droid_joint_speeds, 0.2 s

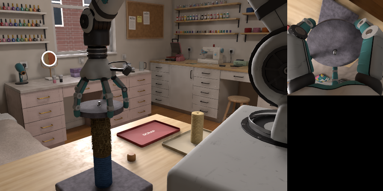R joints 7 24 106 1 50 -58, 558 -40 304, 1 0 -100, 64 77 1, 146, tips 0 -81 146, 75 -24 147, 48 66 147, -48 65 147, -75 -24 147. Torso joints 803. Camera 22 453 519, 58 -78 -25, -80 -60 -1

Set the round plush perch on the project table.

[0.00, 0.00, -0.01, 0.00, 0.01, 0.00, 0.20, 0.000, 0.042, 0.011, -0.062, 0.018, 0.011, -0.038, -0.053, 0.011, 0.038, -0.052, 0.011, 0.060, 0.017, 0.011, 0.000]
